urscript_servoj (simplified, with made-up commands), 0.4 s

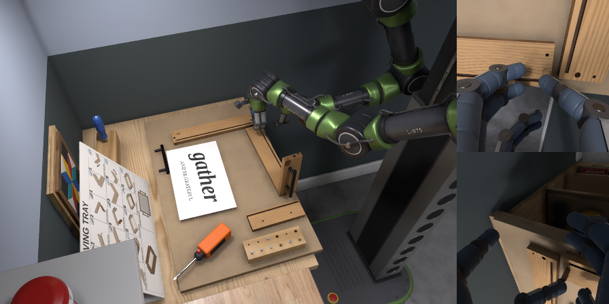R joints 3 -37 119 -75 -77 -76, 261 -409 919, 19 -54 -82, 2 84 -55, 73, tips 0 -46 145, 12 44 147, -12 44 146. L joints -63 35 55 18 -58 148, 349 -363 922, 2 6 -100, 0 -100 -6, 14, tips 0 15 145, 12 -16 146, -12 -16 146. Torso joints 727. Base. Camera 709 565 1951, -17 -62 -77, -96 29 -3
right: servoj([0.0584, -0.6411, 2.0793, -1.3119, -1.3457, -1.3178])
right: rq_move(107)
right: set_thumb([0.000, -0.046, 0.145])
right: set_index([0.012, 0.044, 0.147])
right: set_middle([-0.012, 0.044, 0.146])
left: servoj([-1.1036, 0.6155, 0.9602, 0.3084, -1.0093, 2.5785])
left: rq_move(227)
left: set_thumb([0.000, 0.015, 0.145])
left: set_index([0.012, -0.016, 0.146])
left: set_middle([-0.012, -0.016, 0.146])
set_torso([0.727])
set_base([0.000, 0.000, 0.0000])

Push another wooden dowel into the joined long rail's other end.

right: servoj([0.0557, -0.6422, 2.0819, -1.3118, -1.3486, -1.3182])
right: set_index([0.012, 0.044, 0.146])
left: servoj([-1.1054, 0.6100, 1.0210, 0.2907, -1.0742, 2.6040])
left: rq_move(207)
left: set_thumb([0.000, 0.023, 0.148])
left: set_middle([-0.012, -0.015, 0.146])
